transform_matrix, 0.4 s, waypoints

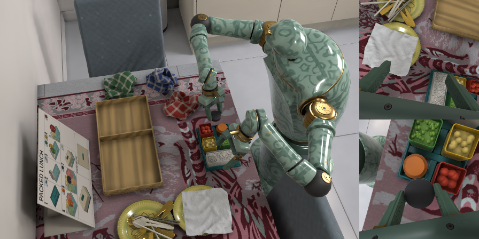R 459 -19 85, -11 25 -96, 90 43 0, 51. L 532 280 234, 50 -4 -86, -7 -100 1, 100. Base. Camera 910 1129 1629, -15 -59 -79, -96 26 -1
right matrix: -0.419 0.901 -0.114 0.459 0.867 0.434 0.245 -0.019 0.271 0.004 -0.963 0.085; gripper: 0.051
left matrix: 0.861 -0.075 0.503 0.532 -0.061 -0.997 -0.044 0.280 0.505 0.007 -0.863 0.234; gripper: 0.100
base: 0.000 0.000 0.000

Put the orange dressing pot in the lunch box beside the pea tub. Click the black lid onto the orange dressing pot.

right matrix: -0.420 0.901 -0.114 0.446 0.867 0.435 0.245 0.005 0.270 0.004 -0.963 0.078; gripper: 0.042
left matrix: 0.861 -0.074 0.503 0.532 -0.061 -0.997 -0.043 0.280 0.505 0.007 -0.863 0.234; gripper: 0.099
